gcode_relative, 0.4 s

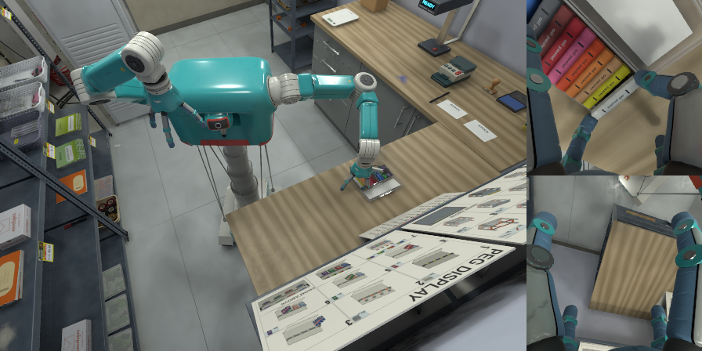R 352 -24 502, 0 0 -100, 0 100 0, 126, tips 0 -73 123, 72 0 123, 0 72 123, -72 0 123. L 231 582 24, 5 2 -100, 88 47 6, 56, tips 0 34 123, 87 0 116, 0 -35 123, -79 0 120. Base. Camera 873 300 1027, -55 -11 -83, -7 99 -8

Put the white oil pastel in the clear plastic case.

T2 G91 G1 X0.4 Y0.7 Z-1.1 A-0.9 B1.7 C0.0 S59.4
T2 M100 (thumb) 0.0 8.0 1.3
T2 M100 (middle) 0.0 -10.1 1.8
